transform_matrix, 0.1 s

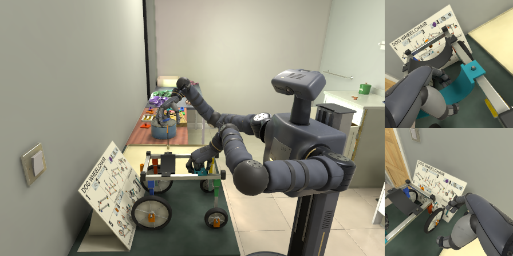R 510 -332 1126, -5 50 -87, 100 9 0, 63, tips 15 8 124, 24 86 126, 6 86 125, -10 40 66, -21 40 59. L 426 -100 985, -2 -17 -98, -98 19 -1, 42, tips 15 -18 124, 23 -74 125, 6 -74 125, -10 -43 56, -22 -42 50. Base. Camera 697 804 1523, -24 -91 -35, -97 25 1
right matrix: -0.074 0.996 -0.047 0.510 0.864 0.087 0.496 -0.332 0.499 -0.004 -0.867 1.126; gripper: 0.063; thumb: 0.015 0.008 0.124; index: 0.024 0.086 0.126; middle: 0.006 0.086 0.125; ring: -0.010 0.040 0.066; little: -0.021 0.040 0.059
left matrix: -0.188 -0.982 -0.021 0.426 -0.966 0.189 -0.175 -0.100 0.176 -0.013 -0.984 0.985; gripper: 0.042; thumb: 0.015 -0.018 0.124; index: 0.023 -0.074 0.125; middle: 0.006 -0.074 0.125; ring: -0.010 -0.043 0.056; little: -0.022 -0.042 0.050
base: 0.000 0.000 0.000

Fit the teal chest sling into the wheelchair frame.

right matrix: -0.065 0.998 -0.027 0.509 0.858 0.070 0.509 -0.347 0.510 0.010 -0.860 1.123; gripper: 0.053; thumb: 0.015 0.016 0.124; index: 0.023 0.078 0.126; middle: 0.006 0.078 0.125; little: -0.022 0.040 0.058
left matrix: -0.188 -0.982 -0.021 0.426 -0.966 0.189 -0.174 -0.100 0.175 -0.013 -0.984 0.984; gripper: 0.027; thumb: 0.017 -0.040 0.119; index: 0.023 -0.064 0.123; middle: 0.006 -0.064 0.122; little: -0.021 -0.041 0.051
